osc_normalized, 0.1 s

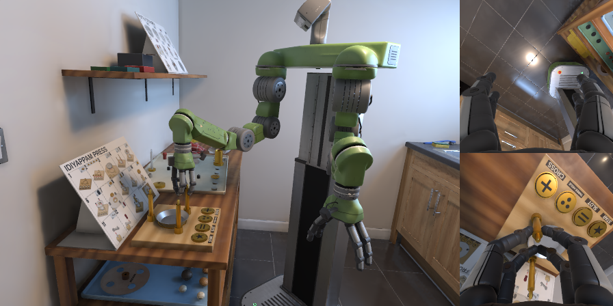R 548 -120 969, 1 1 -100, 4 100 1, 10, tips 19 -11 146, 18 15 146, -18 7 146, -18 -3 146. L 357 392 953, 0 0 -100, 0 -100 0, 126, tips 18 74 147, 18 -74 147, -18 -74 147, -18 74 147. Base. Camera 979 749 1378, -57 -78 -26, -81 58 4

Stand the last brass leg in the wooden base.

[-0.002, -0.005, 0.011, 0.000, 0.000, 0.000, 0.84, 0.000, 0.000, 0.000, 0.000, 0.013, 0.000, 0.000, 0.013, 0.000, 0.000, -0.013, 0.000, 0.000, 0.000, 0.000, 0.000, 0.000, 0.000, -1.00, 0.000, 0.000, 0.000, 0.000, 0.000, 0.000, 0.000, 0.000, 0.000, 0.000, 0.000, 0.000, 0.000, 0.000, 0.000]
